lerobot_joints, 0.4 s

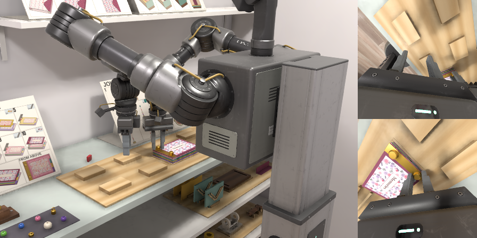R joints 107 -5 -128 93 -50 15 -143, 494 -12 875, 0 0 -100, 48 88 0, 23. L joints 120 25 -127 129 -56 7 -125, 415 200 951, 0 0 -100, 73 -68 0, 50. Torso joints 718. Base. Camera -556 945 1466, 66 -68 -32, -71 -70 1
{"right_j1.pos": 107.1, "right_j2.pos": -5.4, "right_j3.pos": -127.8, "right_j4.pos": 93.4, "right_j5.pos": -49.8, "right_j6.pos": 15.1, "right_j7.pos": -143.2, "right_grip.pos": 21, "left_j1.pos": 119.8, "left_j2.pos": 24.8, "left_j3.pos": -127.0, "left_j4.pos": 129.5, "left_j5.pos": -55.6, "left_j6.pos": 7.1, "left_j7.pos": -125.0, "left_grip.pos": 45, "t1.pos": 718.1, "forward.pos": 0.0, "left.pos": 0.0, "turn_left.pos": 0.0}

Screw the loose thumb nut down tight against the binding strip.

{"right_j1.pos": 107.1, "right_j2.pos": -5.4, "right_j3.pos": -127.8, "right_j4.pos": 93.3, "right_j5.pos": -49.8, "right_j6.pos": 15.1, "right_j7.pos": -143.1, "right_grip.pos": 12, "left_j1.pos": 119.8, "left_j2.pos": 24.8, "left_j3.pos": -127.0, "left_j4.pos": 129.5, "left_j5.pos": -55.6, "left_j6.pos": 7.1, "left_j7.pos": -125.0, "left_grip.pos": 45, "t1.pos": 718.1, "forward.pos": 0.0, "left.pos": 0.0, "turn_left.pos": 0.0}
